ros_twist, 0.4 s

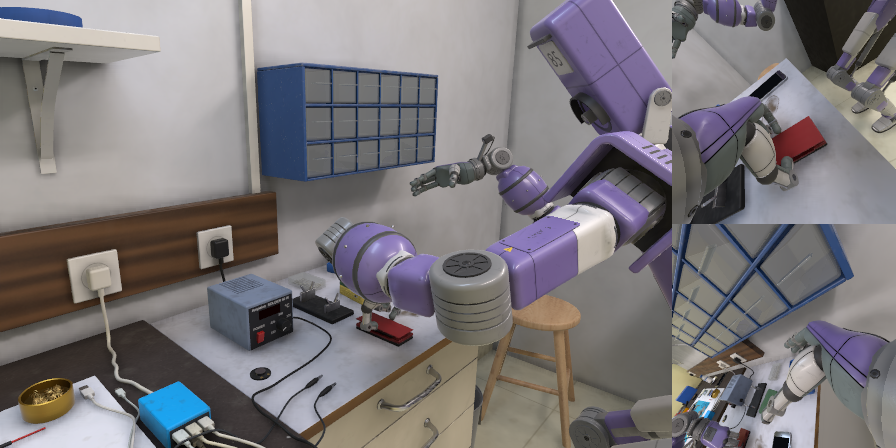R 592 -75 985, -10 95 -29, 99 7 -11, 96, tips 15 -12 123, 21 106 124, 4 106 125, -13 107 122. L 443 320 761, 0 0 -100, -1 100 0, 27, tips 16 -19 107, 17 -76 108, 6 -45 63, -10 -43 56. Camera -75 975 1180, 68 -69 -24, -71 -70 -1

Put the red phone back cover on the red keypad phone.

right_twist: {linear: {x: 0.000, y: 0.000, z: 0.000}, angular: {x: 0.00, y: 0.00, z: 0.00}}
right_gripper: {position: 0.096}
right_thumb: {thumb_x: 0.000, thumb_y: 0.000, thumb_z: 0.000}
right_index: {index_x: 0.000, index_y: 0.000, index_z: 0.000}
right_middle: {middle_x: 0.000, middle_y: 0.000, middle_z: 0.000}
right_ring: {ring_x: 0.000, ring_y: 0.000, ring_z: 0.000}
left_twist: {linear: {x: 0.000, y: 0.001, z: -0.014}, angular: {x: 0.00, y: 0.00, z: 0.00}}
left_gripper: {position: 0.011}
left_thumb: {thumb_x: 0.000, thumb_y: 0.004, thumb_z: 0.000}
left_index: {index_x: -0.002, index_y: -0.003, index_z: 0.001}
left_middle: {middle_x: 0.000, middle_y: 0.000, middle_z: 0.000}
left_ring: {ring_x: 0.000, ring_y: 0.000, ring_z: 0.000}
